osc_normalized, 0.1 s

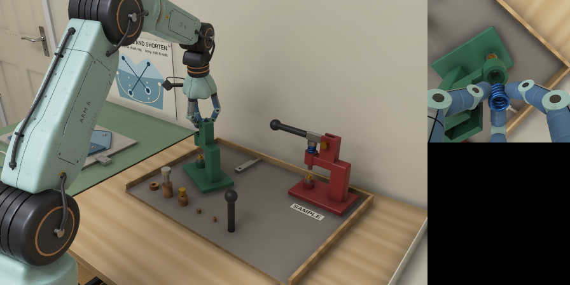R 559 111 178, 10 6 -99, 99 3 10, 17, tips 0 -17 146, 14 8 146, -15 8 146. Base. Camera -285 -564 653, 71 54 -45, 59 -81 -3

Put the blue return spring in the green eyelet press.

[-0.006, 0.011, -0.026, 0.000, 0.000, 0.000, 0.97, 0.000, 0.000, 0.000, 0.000, 0.000, 0.000, 0.000, 0.000, 0.000, 0.000, 0.000, 0.000]
